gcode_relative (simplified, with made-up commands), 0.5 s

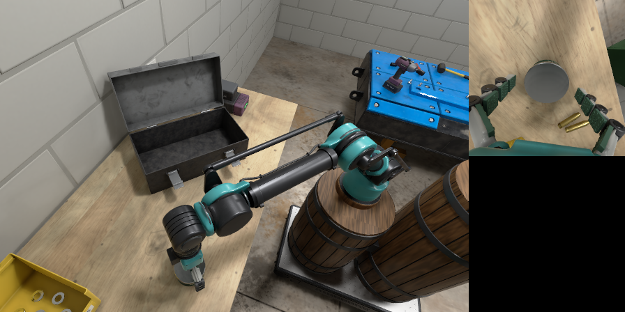R 746 610 51, 0 0 -100, -75 66 0, 116. Camera 608 806 824, 16 -63 -76, -94 -34 8

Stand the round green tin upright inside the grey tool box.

G91 G1 X0.5 Y0.0 Z-29.1
